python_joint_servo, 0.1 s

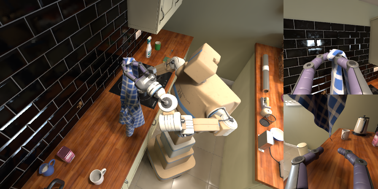R joints 31 39 -52 75 -22 31 125, 478 -129 1057, 42 90 -14, 91 -42 0, 35, tips 0 -26 146, 0 26 146. L joints 106 -9 27 51 -78 -39 140, 499 17 1754, 41 -89 22, -91 -42 0, 0, tips 0 6 147, 0 -8 148. Torso joints 689. Camera 625 515 2165, -24 -60 -77, -94 34 3
right.servo_j([0.536, 0.678, -0.916, 1.313, -0.386, 0.548, 2.184])
right.gripper.move(0.035)
right.move_thumb(0.000, -0.026, 0.146)
right.move_index(0.000, 0.026, 0.146)
left.servo_j([1.847, -0.161, 0.471, 0.890, -1.362, -0.678, 2.449])
left.gripper.move(0.000)
left.move_thumb(0.000, 0.006, 0.147)
left.move_index(0.000, -0.008, 0.148)
torso.move(0.689)

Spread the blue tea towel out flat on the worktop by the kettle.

right.move_index(0.000, 0.026, 0.147)
left.move_thumb(0.000, -0.023, 0.129)
left.move_index(0.000, 0.033, 0.120)
